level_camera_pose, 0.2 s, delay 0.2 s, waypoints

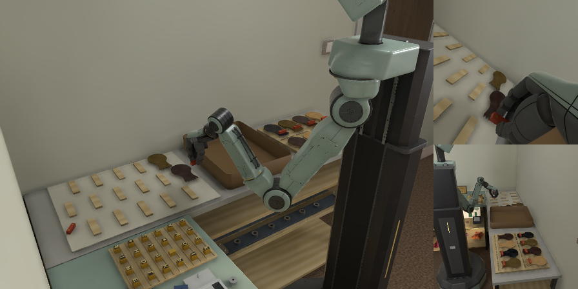R -94 719 1285, -7 99 10, -53 -12 84, 8, tips 19 42 148, 31 69 150, 8 70 150, -13 52 68. Base. Camera 879, -1 45 89, 100 2 0
R477680571493599510447488584008t500500500i500500500m500500500r500500500 B500500500

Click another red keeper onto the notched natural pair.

R477680571493599510447488584000t503522491i498488496m499490495 B399500498
